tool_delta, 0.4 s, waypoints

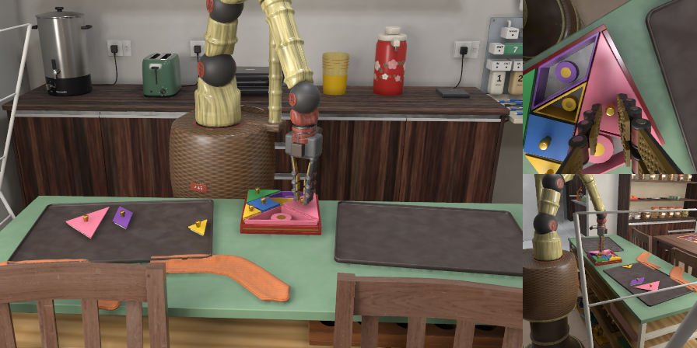R 114 605 1410, 0 100 1, 88 0 -48, 21. Base. Camera 675, 0 36 93, 100 0 0

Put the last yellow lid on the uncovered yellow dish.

R458458464501499500508 B500500500
